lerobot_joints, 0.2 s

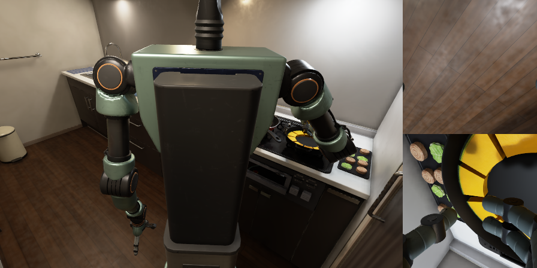R joints 6 43 101 2 -108 -58, 429 -586 990, -4 -64 -77, 59 60 -54, 24, tips 0 -21 145, 12 20 146, -12 20 146. L joints -17 6 43 -1 -20 1, 140 316 504, 10 10 -99, -99 4 -9, 126, tips 0 75 145, 12 -74 147, -12 -74 147. Torso joints 796. Base. Camera -448 1 1487, 86 2 -51, 3 -100 2
{"right_j1.pos": 6.4, "right_j2.pos": 42.5, "right_j3.pos": 100.6, "right_j4.pos": 2.4, "right_j5.pos": -108.0, "right_j6.pos": -57.6, "right_grip.pos": 19, "right_thumb_x.pos": 0.0, "right_thumb_y.pos": -21.1, "right_thumb_z.pos": 145.1, "right_index_x.pos": 11.5, "right_index_y.pos": 20.0, "right_index_z.pos": 146.0, "right_middle_x.pos": -11.5, "right_middle_y.pos": 20.0, "right_middle_z.pos": 146.0, "left_j1.pos": -17.0, "left_j2.pos": 5.6, "left_j3.pos": 42.8, "left_j4.pos": -0.5, "left_j5.pos": -20.3, "left_j6.pos": 0.6, "left_grip.pos": 100, "left_thumb_x.pos": 0.0, "left_thumb_y.pos": 75.1, "left_thumb_z.pos": 145.5, "left_index_x.pos": 11.5, "left_index_y.pos": -74.1, "left_index_z.pos": 146.5, "left_middle_x.pos": -11.5, "left_middle_y.pos": -74.1, "left_middle_z.pos": 146.5, "t1.pos": 796.3, "forward.pos": 0.0, "left.pos": 0.0, "turn_left.pos": 0.0}

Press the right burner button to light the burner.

{"right_j1.pos": -5.4, "right_j2.pos": 35.9, "right_j3.pos": 115.9, "right_j4.pos": -16.7, "right_j5.pos": -106.2, "right_j6.pos": -51.2, "right_grip.pos": 13, "right_thumb_x.pos": 0.0, "right_thumb_y.pos": -16.7, "right_thumb_z.pos": 145.7, "right_index_x.pos": 11.5, "right_index_y.pos": 15.9, "right_index_z.pos": 146.8, "right_middle_x.pos": -11.5, "right_middle_y.pos": 15.9, "right_middle_z.pos": 146.8, "left_j1.pos": -17.1, "left_j2.pos": 5.6, "left_j3.pos": 42.9, "left_j4.pos": -0.5, "left_j5.pos": -20.3, "left_j6.pos": 0.6, "left_grip.pos": 100, "left_thumb_x.pos": 0.0, "left_thumb_y.pos": 75.1, "left_thumb_z.pos": 145.5, "left_index_x.pos": 11.5, "left_index_y.pos": -74.1, "left_index_z.pos": 146.5, "left_middle_x.pos": -11.5, "left_middle_y.pos": -74.1, "left_middle_z.pos": 146.5, "t1.pos": 796.3, "forward.pos": 0.1, "left.pos": 0.0, "turn_left.pos": 0.0}
